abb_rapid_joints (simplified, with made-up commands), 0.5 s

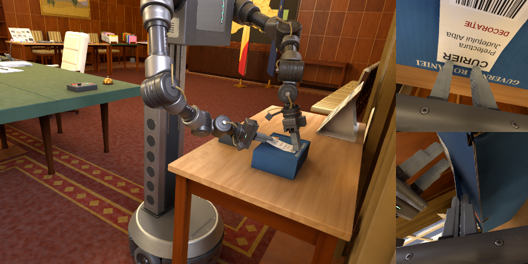R joints 28 27 -98 85 41 -8 -39, 477 -33 90, 73 64 -22, -27 -2 -96, 0. L joints 74 -12 -122 55 -53 -17 -13, 585 -19 90, 34 3 -94, -9 100 0, 26. Torso joints 897. Base. Camera 822 -1018 469, -54 77 -35, 80 60 7
T_ROB_R: MoveAbsJ [27.8,26.7,-97.6,85.5,40.9,-7.9,-38.8], v10, fine, tool0;
T_ROB_R: g_MoveTo 0.2;
T_ROB_L: MoveAbsJ [73.8,-12.2,-122.1,54.9,-53.4,-17.2,-13.2], v10, fine, tool0;
T_ROB_L: g_MoveTo 26.0;
Set_torso [897.4];
Set_base [0.0,0.0,0.0];

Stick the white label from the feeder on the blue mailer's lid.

T_ROB_R: MoveAbsJ [28.0,27.1,-97.6,86.6,40.9,-8.5,-39.2], v10, fine, tool0;
T_ROB_R: g_MoveTo 13.2;
T_ROB_L: MoveAbsJ [73.6,-12.3,-122.2,54.4,-53.2,-17.0,-13.5], v10, fine, tool0;
T_ROB_L: g_MoveTo 26.2;
Set_base [-0.1,0.0,0.0];
